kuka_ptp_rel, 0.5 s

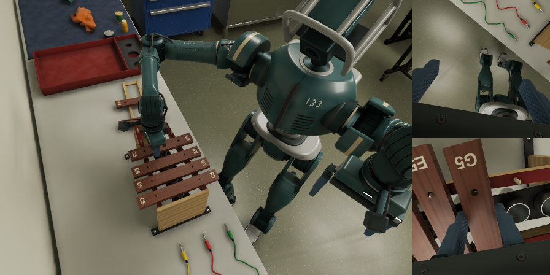R joints 79 61 -77 111 -94 96 74, 428 -278 222, 0 -1 -100, -41 -91 1, 37. L joints 152 41 -122 89 -47 105 -140, 401 249 523, 0 0 -100, 0 -100 0, 110. Torso joints 434. Base. Camera 776 146 1029, -50 -32 -80, -65 76 10

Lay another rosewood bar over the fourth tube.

R: PTP_REL {A1 -1.41, A2 0.01, A3 -0.63, A4 -0.12, A5 -1.27, A6 -1.50, A7 -0.16}
R: GRIP(52.2)
